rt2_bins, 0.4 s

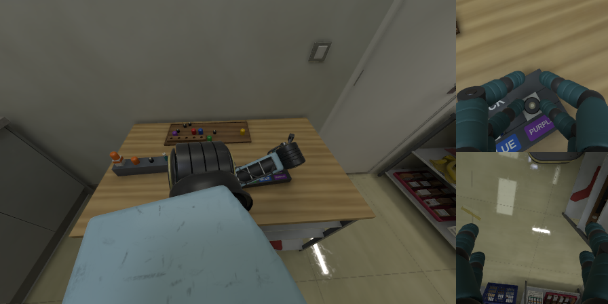R 411 -182 273, 0 0 -100, 0 100 0, 112, tips 19 -66 131, 19 66 131, -19 66 131, -19 -66 131. L 422 429 104, 39 51 -77, 79 -61 0, 14, tips 19 15 131, 19 -15 131, -19 -16 131, -19 16 132. Base. Head 74 47. Camera 74 77 618, 18 65 -73, 96 -27 0

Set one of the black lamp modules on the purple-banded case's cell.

0 128 128 128 128 128 128 0 128 128 128 128 128 128 128 128 128 128 128 128 128 128 121 128 128 128 223 128 128 128 128 128 128 128 128 128 128 128 128 128 128 128 128 128
